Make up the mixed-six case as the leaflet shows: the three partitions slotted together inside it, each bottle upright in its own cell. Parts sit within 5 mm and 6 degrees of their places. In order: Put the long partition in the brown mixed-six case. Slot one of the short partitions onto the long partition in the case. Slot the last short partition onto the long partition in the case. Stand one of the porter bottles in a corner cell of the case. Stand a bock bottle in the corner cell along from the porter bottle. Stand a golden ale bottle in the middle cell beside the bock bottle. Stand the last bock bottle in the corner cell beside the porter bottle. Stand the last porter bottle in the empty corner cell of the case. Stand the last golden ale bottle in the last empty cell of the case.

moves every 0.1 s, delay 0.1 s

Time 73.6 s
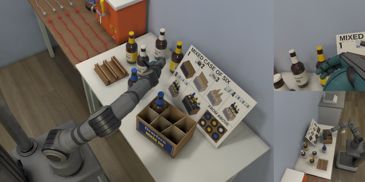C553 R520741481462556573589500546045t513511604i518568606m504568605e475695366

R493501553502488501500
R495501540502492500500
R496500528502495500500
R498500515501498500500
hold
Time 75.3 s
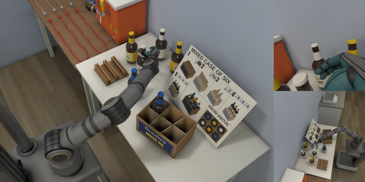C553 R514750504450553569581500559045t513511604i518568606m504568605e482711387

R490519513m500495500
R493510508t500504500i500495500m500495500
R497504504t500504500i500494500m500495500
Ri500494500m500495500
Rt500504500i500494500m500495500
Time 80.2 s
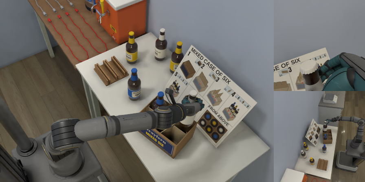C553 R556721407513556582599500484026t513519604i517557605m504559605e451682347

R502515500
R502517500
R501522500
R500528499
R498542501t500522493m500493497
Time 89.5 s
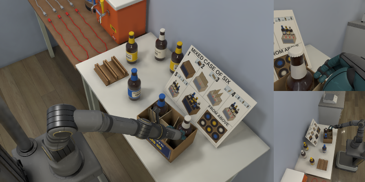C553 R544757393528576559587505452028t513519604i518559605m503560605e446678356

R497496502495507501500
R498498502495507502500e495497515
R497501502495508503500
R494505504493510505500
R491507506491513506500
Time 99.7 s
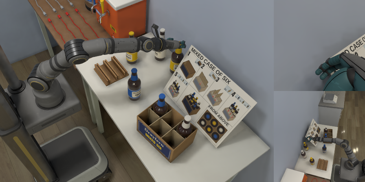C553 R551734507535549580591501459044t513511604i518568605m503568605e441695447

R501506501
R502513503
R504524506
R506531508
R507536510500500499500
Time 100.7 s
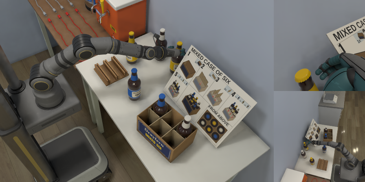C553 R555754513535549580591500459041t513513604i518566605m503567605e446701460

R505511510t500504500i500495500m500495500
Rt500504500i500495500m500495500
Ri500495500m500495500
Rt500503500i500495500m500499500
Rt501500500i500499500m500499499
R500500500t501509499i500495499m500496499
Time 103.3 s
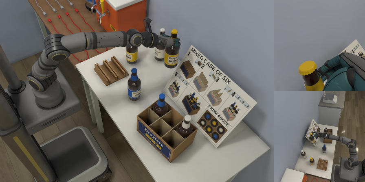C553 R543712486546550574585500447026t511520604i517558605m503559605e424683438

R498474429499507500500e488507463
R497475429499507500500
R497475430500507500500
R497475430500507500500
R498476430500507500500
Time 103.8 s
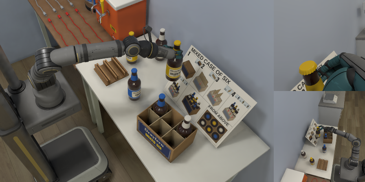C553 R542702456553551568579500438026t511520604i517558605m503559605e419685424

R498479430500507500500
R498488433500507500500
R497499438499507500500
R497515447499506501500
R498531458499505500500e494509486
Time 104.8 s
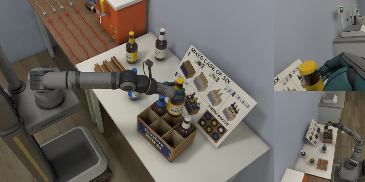C553 R542711415562552559569500427026t511520604i517557605m503559605e415694409

hold
hold
R499499501
hold
hold
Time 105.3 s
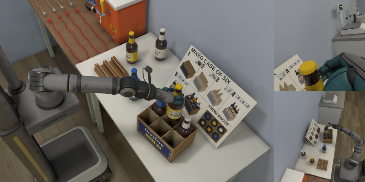C553 R542719414562552559569500427026t511520604i517557605m503559605e415694408

hold
hold
R499497501t506523493m501492498
R499497502
hold
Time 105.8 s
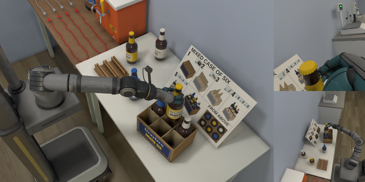C553 R542719415562552559569500427026t511520604i517558605m503559605e415694408

hold
hold
hold
R499504499
R498511498
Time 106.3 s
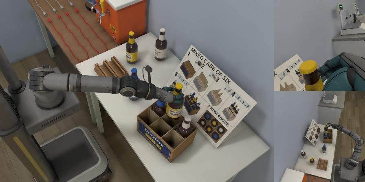C553 R542719415562552559569500427026t513519604i517558605m503559606e415694409

R499516498
R500516500
R501515501
R500516502
R500522501t503523492
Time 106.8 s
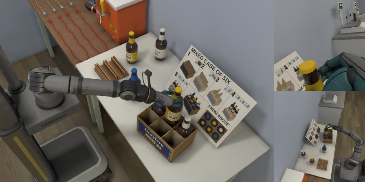C553 R542725414562552559569500427026t513519604i517558605m503559606e416695408

R499528501
R499538500
R499545500
R499548500
R499547501
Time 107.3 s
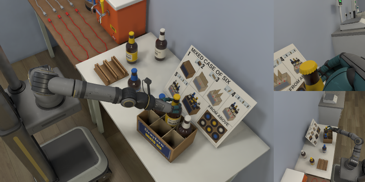C553 R542738414562552559569500427026t512520604i517558605m503559606e418696408

R499539501
R499531501
R499520500
R500513501t504517495i500489497m501494498
Rt501506499i500496499m500498499e502501500
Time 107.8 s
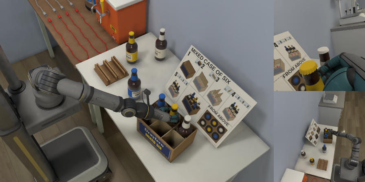C553 R542755415562552559569500427026t511520604i517558605m503559606e424698410

R500501501t500499500i500501500m500501500
Ri500501500m500501500
Rt500499500i500502500m500502500
Rt500498500i500502500m500502500
Rt500494500i500505500m500505500
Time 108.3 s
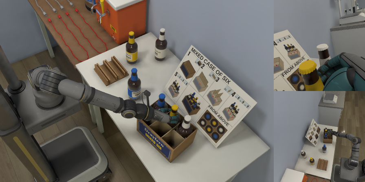C553 R542756415563551559568500427030t512518604i517560606m503561606e424698410

Rt500493500i500508500m500506500
Rt501495500i500506500
hold
Ri501500499m500500499
hold
hold
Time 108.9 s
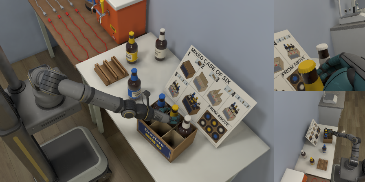C553 R542756415562552559569500427043t512511604i518567605m503567605e424698410

hold
hold
R501501500
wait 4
R498494499i500501500m500501500
R496487497
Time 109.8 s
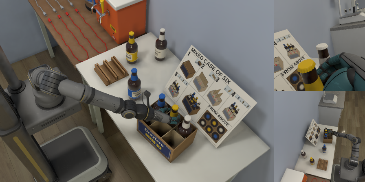C553 R542757414562552559569500427043t512511604i518567605m503567605e425699410

R492475497
R490466499
R490459507
R491458517500498500500
R494465532500496500500
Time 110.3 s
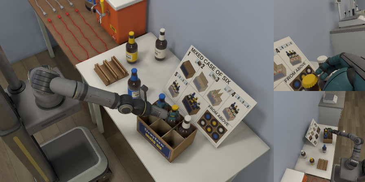C553 R539745414563552559568500427044t512511604i518568605m503568605e418695409

R497475545500493500500
R500486558500491500500
R501494565500488500500
R501499568499487500500
R501502569499485501500
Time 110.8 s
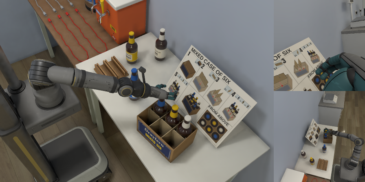C553 R537736435556552565576500435044t512511604i518568605m503568605e416689414

R502503569499484501500
R502503569500484501500
R502503569500484500500
R502503570500484500500
R502503570500484500500e525512506
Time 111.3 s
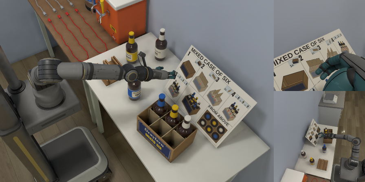C553 R537738464540553575589500454044t512511604i518568605m503568605e422690417

R502503569500483500500e527515507
R502503569500484500500e529517509
R501504569500484500500e531521511
R501504570500484500500e532522514
R501504569500485500500e533524518
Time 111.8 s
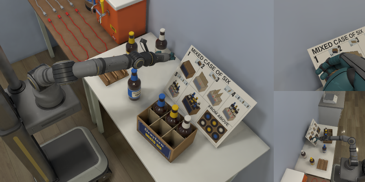C553 R536739493521553582597500476044t512511604i518568605m503568605e434697421

R502503570500486500500e532522524
R502503568500488500500
R501503563500491500500
R500503555500494500500
R500502542500496500500
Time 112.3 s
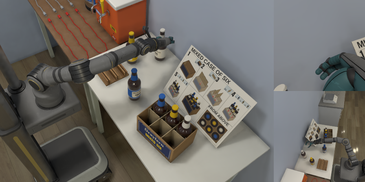C553 R536740519506553584600500493044t512511604i518568605m503568605e446706431

R500501530
R501500516
hold
hold
hold
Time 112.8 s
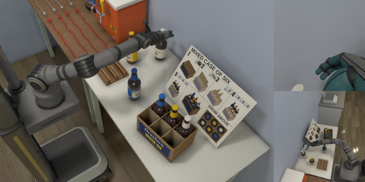C553 R536741531503553585600500496044t512511604i518568605m503568605e450708439

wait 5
R500505502
R500512506
R500522511500499500500
R500529515
R501533519
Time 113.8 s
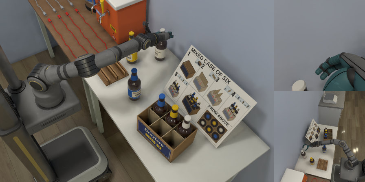C553 R536746533503553585600500497044t512511604i518568605m503568605e451708441

R501531521t500503500i500497500m500498500
R501525520t500505500i500495500m500495500
R501518517t500505500
R500510511t500505500i500496500m500496500
Rt500504500i500497500m500496500
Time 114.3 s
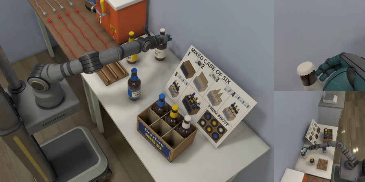C553 R536757541502553585600500497036t513515604i518564605m503564605e453712449

R500501501t500504500i500497500m500496500
Rt500504500i500496500m500496500
Rt500499500i500497501m501500500
Rt500501500i500501501
Rt501509498i499497499m500497499
Rt502519495i499491497m500494498
Rt502523493i499486496m500492498
hold
R500497498m500491498
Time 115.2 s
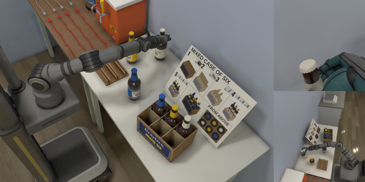C553 R536757542502553585600500497027t513520604i517560605m504560605e453712451

R500492495i500487497
R498484489
R496474480
R494465468501501499500
R492459456501502499500e482478462
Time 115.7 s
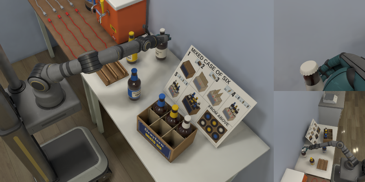C553 R535753538503554584600500497026t511520604i518559605m503560605e452711448

R490457447500503500500
R488458441500505500500
R487461438500506500500
R487462437500508500500
R487463437500509500500
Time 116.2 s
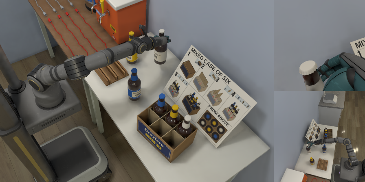C553 R532737516509553584600500490026t511520604i518559605m503560605e443701431

R487463437500510500500t505522494
R487463437499510500500
R487463436499510501500e459487474
R487463436499510501500e459490476
R487463436500511501500e460493479
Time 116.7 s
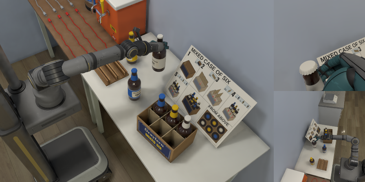C553 R527723489520554581597500476026t511521604i518559605m503560605e426693418

R487463437500511500500e462497480
R487462437500511500500t506521493e464499482
R487462437500511500500
R487462437500511500500
R488463436500511500500
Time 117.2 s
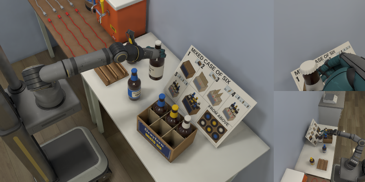C553 R523710466531555577593500462026t512521604i518559605m503560605e411691410

R488464436500511500500
R488468435500511500500e478503492
R487473435499511500500e479503493
R487484437499510500500e480505492
R488498441500509500500e482508490
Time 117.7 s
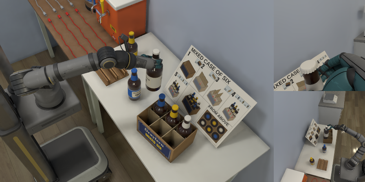C553 R519696436544556570585500447026t512521604i518559605m503560605e401692405

R490516449500508500500
R492534458500507500500
R494546470499506500500
R496551481
R497545491500502500500e491506496
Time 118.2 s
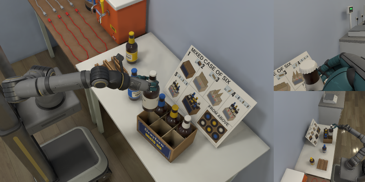C553 R516704418551556565579500439026t512521604i518559605m503560605e393697401

R499534496e495503498
R499521499500501500500e497500500
R500510500
hold
hold
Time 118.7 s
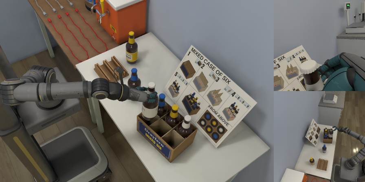C553 R515719415553556564577499437026t512521604i518559605m503560605e391698399

hold
hold
hold
hold
R500497501
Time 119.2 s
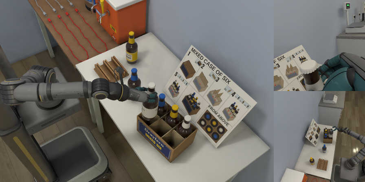C553 R515719415553556564577500437026t512521604i518559605m503560605e391698399

hold
hold
R499504503
R499511504
R498516504
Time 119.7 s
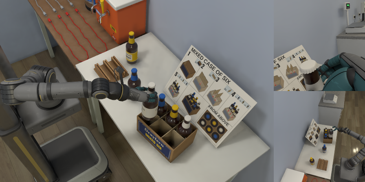C553 R515719416553556564577500437026t513521604i518559605m503560605e391698399

R497516502t503521494i499486496m501491497
R497515501
R497516500
R499522501
R501529500
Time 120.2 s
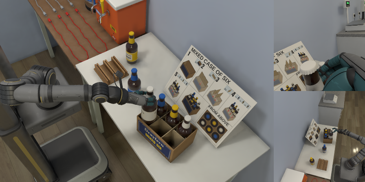C553 R514727416553556564577500437026t511520604i517559605m504560605e390699399

R502538500
R502545500
R501548500
R500547501
R499540500
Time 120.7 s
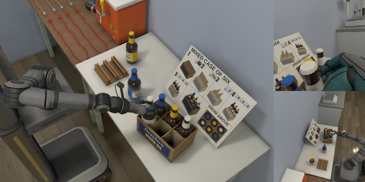C553 R515744416553556564577500437026t511520604i517559605m504560605e393700398

R499531501
R499520500t506522493i500487496
R500513501t504517495i500490497m500493497
Rt501506499i500497499m500498499
Rt499500500i500501500m500501500
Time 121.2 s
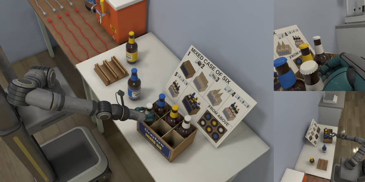C553 R515756416553556564577500437026t512520604i517559605m504560605e397699399

Rt499499500i500501500m500501500
Rt500498500i500501500m500502500
R501501501t500498500i500502500m500502500
Rt501493500i500505500m500506500
Rt501493500i500508500m500506500
Ri501505500m500504500
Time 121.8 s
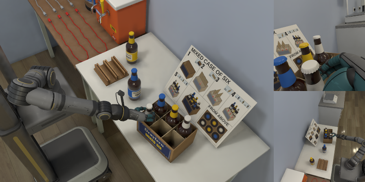C553 R515756416553556564577500437037t511515605i517564605m503565605e398699399

Rt501498500i501502500m500501500
hold
Ri500499500
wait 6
R499495499t500499500i500501500m500501500
R497488497
R493476495e480510492
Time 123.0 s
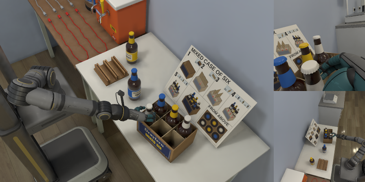C553 R514756416553556564577500437044t512511605i518567605m503568605e398699399

R491466496500499500500e475512492
R489460502500496500500e474513492
R488459510499493500500e477515492
R488466522499489501500
R488476531498486501500
